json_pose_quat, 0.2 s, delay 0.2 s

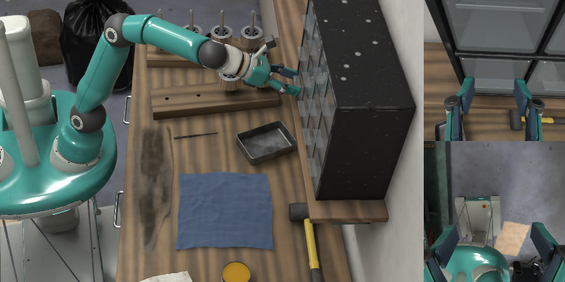R 524 -198 249, 0 0 -100, 0 -100 0, 96. L 311 738 437, 17 90 -41, 98 -19 0, 55. Camera 1464 235 1540, -66 16 -73, 22 97 2
{"right": {"position": [0.524, -0.198, 0.249], "rotation": [0.000, -1.000, 0.000, 0.001], "gripper": 0.096}, "left": {"position": [0.311, 0.738, 0.437], "rotation": [0.345, -0.647, -0.535, -0.419], "gripper": 0.055}}

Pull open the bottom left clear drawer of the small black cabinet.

{"right": {"position": [0.524, -0.197, 0.249]}, "left": {"position": [0.309, 0.729, 0.437], "gripper": 0.044}}
